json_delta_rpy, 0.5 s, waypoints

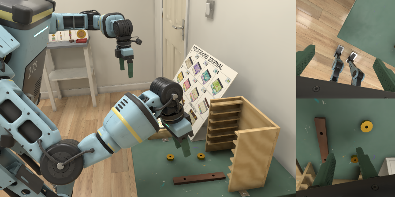R 566 -295 81, 25 -1 -97, -23 97 -7, 40. L 433 225 160, 0 0 -100, 27 -96 0, 110. Base. Camera 390 -822 543, 12 88 -46, 99 -16 -3

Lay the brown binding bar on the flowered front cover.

{"right": {"position": {"x": 31.5, "y": -56.5, "z": -6.6}, "rotation": {"roll": 0.3, "pitch": 14.6, "yaw": -16.0}}, "left": {"position": {"x": 0.2, "y": 0.3, "z": 0.4}, "rotation": {"roll": 0.1, "pitch": 0.0, "yaw": 0.0}}, "base": {"forward": 0.1, "left": -0.1, "turn_left": 0.0}}
